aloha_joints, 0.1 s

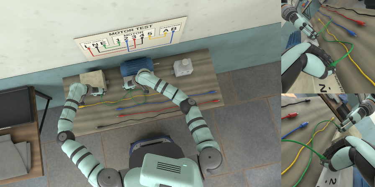R joints 70 13 -54 53 104 -71 -29, 542 72 68, 2 0 -100, 4 100 0, 6, tips 14 32 103, 18 50 105, 4 51 105. L joints 67 55 -72 63 147 -76 -60, 540 256 66, -2 0 -100, -2 100 0, 7, tips 13 -31 103, 18 -50 105, 3 -51 104. Torso joints 280. Base. Camera 196 33 1485, 21 -1 -98, -20 -98 -3
[1.163, 0.968, -1.256, 1.102, 2.559, -1.331, -1.056, 0.08, 0.013, -0.031, 0.103, 0.018, -0.050, 0.105, 0.003, -0.051, 0.104, 1.220, 0.227, -0.944, 0.926, 1.819, -1.245, -0.498, 0.07, 0.014, 0.032, 0.103, 0.018, 0.050, 0.105, 0.004, 0.051, 0.105, 0.280, 0.000, 0.000, 0.000]

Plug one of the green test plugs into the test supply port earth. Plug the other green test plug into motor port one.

[1.162, 0.941, -1.234, 1.052, 2.556, -1.361, -1.058, 0.00, 0.014, -0.043, 0.098, 0.017, -0.041, 0.101, 0.004, -0.046, 0.103, 1.232, 0.209, -0.932, 0.871, 1.832, -1.250, -0.534, 0.00, 0.014, 0.046, 0.098, 0.017, 0.041, 0.102, 0.004, 0.047, 0.103, 0.280, 0.000, 0.000, 0.000]
